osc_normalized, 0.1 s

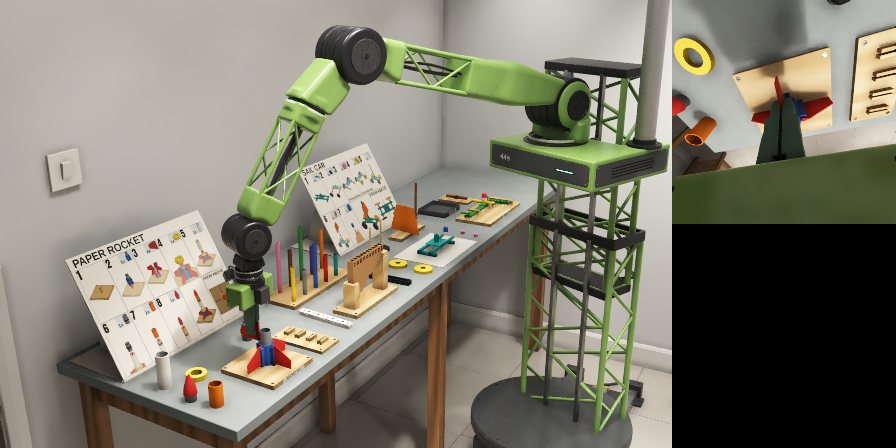R 1008 -41 71, 0 0 -100, -93 -38 0, 1. Base. Camera 1743 1394 874, -53 -78 -32, -82 57 -3

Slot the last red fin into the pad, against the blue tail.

[-0.001, 0.005, -0.007, 0.000, 0.000, 0.000, 1.00, 0.000, 0.000, 0.000]
